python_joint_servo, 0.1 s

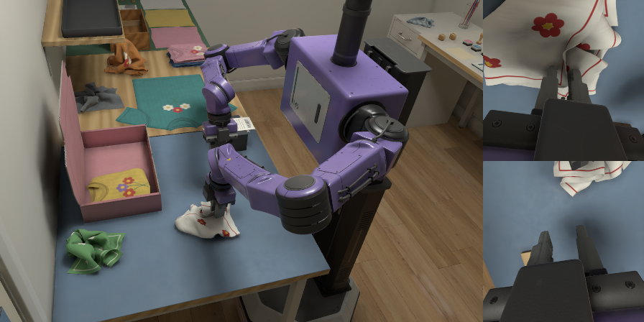R joints 54 47 113 133 -76 -103 22, 348 -61 107, 1 30 -95, 100 -2 0, 34. L joints 94 33 63 117 -79 -70 114, 388 56 25, 2 -12 -99, 17 -98 12, 18. Torso joints 727. Base. Camera 631 825 896, -28 -71 -64, -95 31 7
right.servo_j([0.949, 0.823, 1.971, 2.318, -1.320, -1.794, 0.383])
right.gripper.move(0.034)
left.servo_j([1.644, 0.579, 1.106, 2.041, -1.380, -1.228, 1.992])
left.gripper.move(0.018)
torso.move(0.727)
base.move(0.000, 0.000, 0.000)

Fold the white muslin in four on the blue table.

left.servo_j([1.645, 0.592, 1.100, 2.049, -1.386, -1.224, 1.988])
left.gripper.move(0.012)
